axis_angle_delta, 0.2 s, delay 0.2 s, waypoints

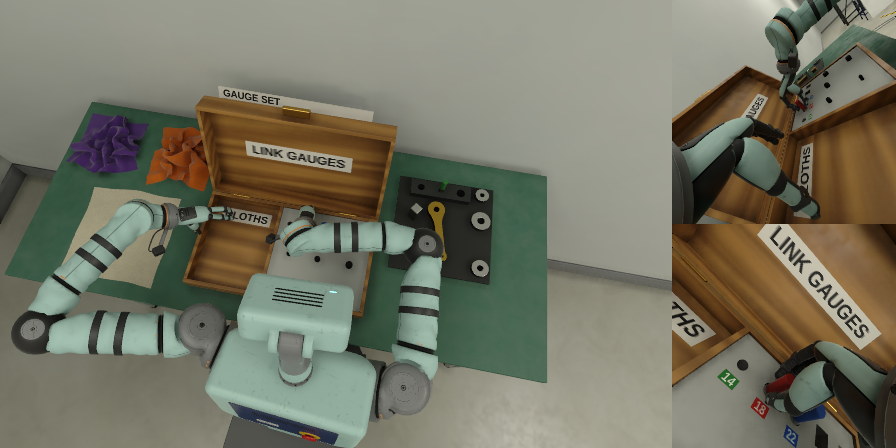R 463 103 67, 2 4 -100, 100 6 2, 19, tips 13 23 104, 18 55 105, 3 55 104. L 381 330 127, 15 -21 -97, -57 78 -26, 81, tips 13 10 103, 18 -89 104, 3 -90 105. Base. Camera 96 -82 1107, 35 9 -93, 25 -97 0

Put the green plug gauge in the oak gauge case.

right position: 0.0 0.0 1.5; gripper: 3.3; thumb: 0.0 -0.7 0.0; index: 0.0 0.7 0.0; middle: 0.0 0.8 0.1
left position: 0.0 -0.1 0.0; rotation: 0.99 -0.15 -0.01 0.1; index: 0.0 0.0 0.0
base: 0.0 -0.1 0.0
